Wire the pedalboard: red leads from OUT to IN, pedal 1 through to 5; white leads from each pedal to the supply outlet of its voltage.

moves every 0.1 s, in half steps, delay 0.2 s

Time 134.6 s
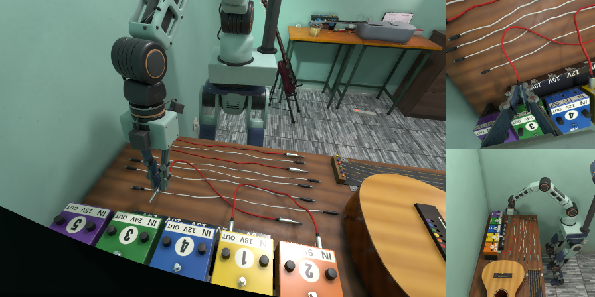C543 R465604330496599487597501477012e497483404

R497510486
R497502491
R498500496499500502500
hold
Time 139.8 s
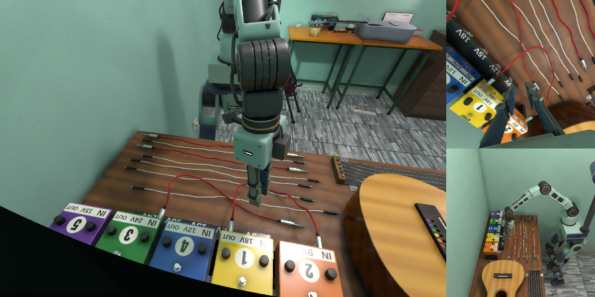C543 R525599321512599493549500587026e507484402

R570560503500462500500
R546574499500478500500
R523576498
R508560498
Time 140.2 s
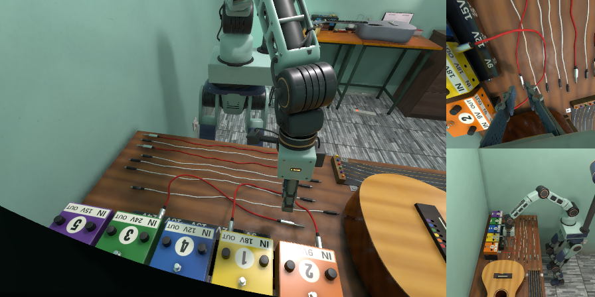C543 R542608322513599498518500598026e511491396

R504540501
R500520500
R500510500
hold
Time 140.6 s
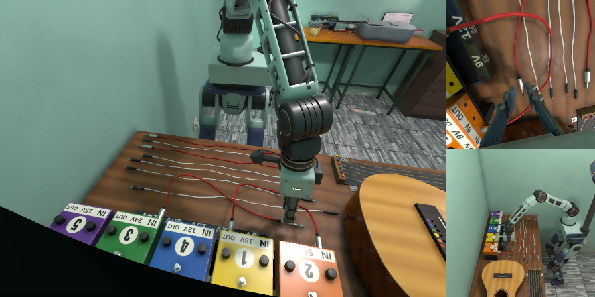C543 R544620322514599498517499598026e513499392

hold
R500500500
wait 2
R500514500500504500497
R503530499500508500500
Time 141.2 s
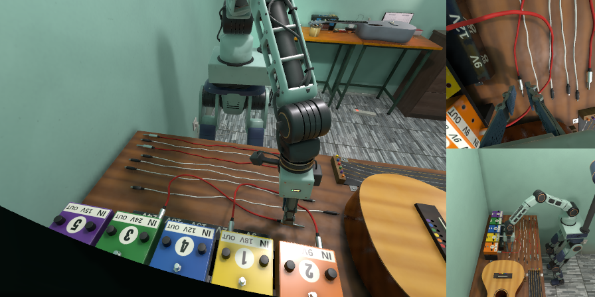C543 R544620322514599498518500598026e513499391

R506538499500508500500
R504538498500508500500
R503528499
R503522499
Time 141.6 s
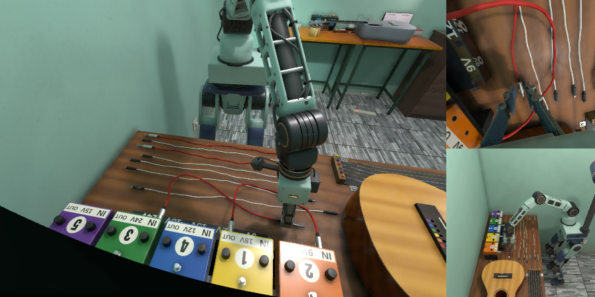C543 R545627322513599497523500597023e514502390

R501510498
R500506500500500500476
hold
hold
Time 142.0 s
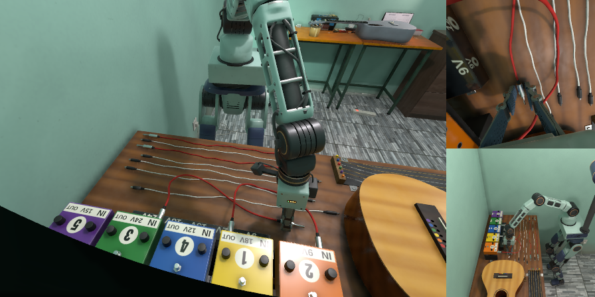C543 R545630322513599497524500597024e515505388

hold
hold
hold
R500498500
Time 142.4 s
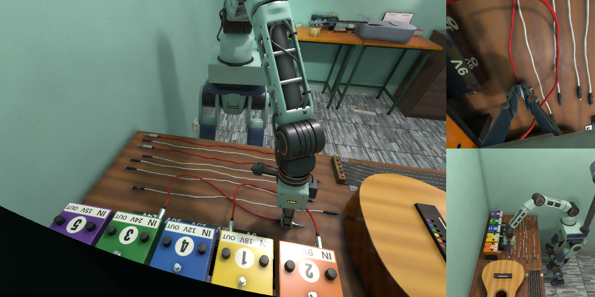C543 R545630322513599497524499597013e515505388

R497478501
R492450502
R489428502
R489418502500502500500
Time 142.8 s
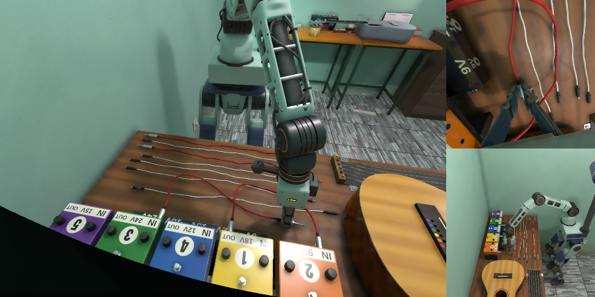C543 R545627322513599497524500597012e515504389

R489412505500506500500e501448532
R489414505500512500500
R493440503500530500500
R494470498503548499500
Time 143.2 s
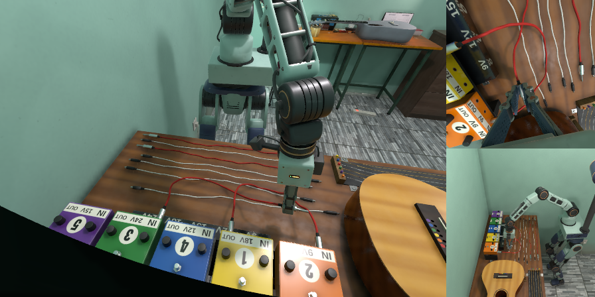C543 R542609323513599496527501596012e513493395

R498490496501554498500
R496494495500556500500
R496494495500556500500
R496496492500554500500
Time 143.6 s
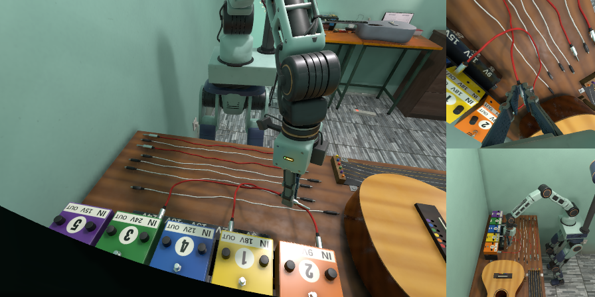C543 R541603322512599492559500581012e516486400

R497498491500556500500
R496498492500556500500
R497500491499558502500
R497502491499556502500
